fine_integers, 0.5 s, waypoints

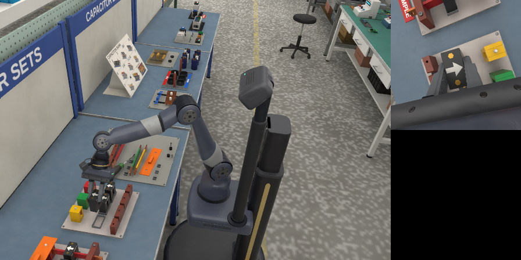R 513 328 945, 3 49 -87, 100 -8 -1, 28. Base. Camera 87 1188 1945, 6 -81 -58, -99 -13 8
51305,32762,94490,-20196,-18588,-5183,2789,0,0,0

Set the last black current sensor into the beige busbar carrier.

50816,33570,88964,-19383,-19239,-4976,135,17,16,-3
